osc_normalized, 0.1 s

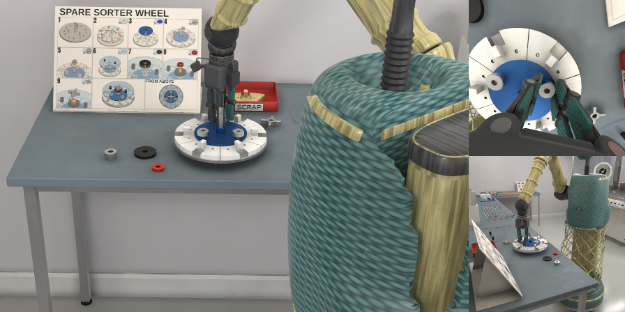R 774 -190 75, -1 0 -100, 27 -96 -1, 26. Base. Camera -723 932 958, 69 -54 -47, -61 -79 2

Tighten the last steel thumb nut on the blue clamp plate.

[-0.003, -0.006, 0.000, -0.004, 0.001, -0.007, 0.35, 0.000, 0.000, 0.000]
